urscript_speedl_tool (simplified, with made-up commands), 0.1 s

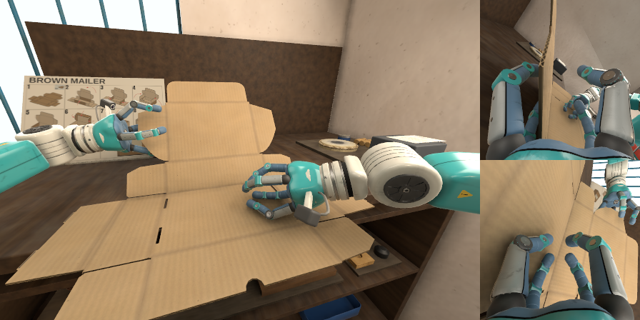R 26 174 292, -85 36 38, 5 -67 74, 28, tips 0 -22 124, 19 0 123, 0 19 123, -21 0 124. L -184 68 404, 94 -12 32, -11 -99 -7, 66, tips 0 39 123, 40 0 123, 0 -40 123, -39 0 123. Base. Head -5 21. Camera 203, 0 35 94, 100 0 0

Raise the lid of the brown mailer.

right: speedl(in_tool([0.000, 0.000, 0.000, 0.00, 0.00, 0.00]), a=5)
right: rq_move(194)
right: set_thumb([0.000, 0.014, -0.005])
right: set_index([0.000, 0.000, 0.000])
right: set_middle([0.000, 0.000, 0.000])
right: set_ring([0.000, 0.000, 0.000])
left: speedl(in_tool([0.003, -0.003, 0.001, 0.00, 0.00, 0.00]), a=5)
left: rq_move(121)
left: set_thumb([0.000, 0.000, 0.000])
left: set_index([0.000, 0.000, 0.000])
left: set_middle([0.000, 0.000, 0.000])
left: set_ring([0.000, 0.000, 0.000])
set_base([0.000, 0.000, 0.00])
set_head([0.00, 0.00])
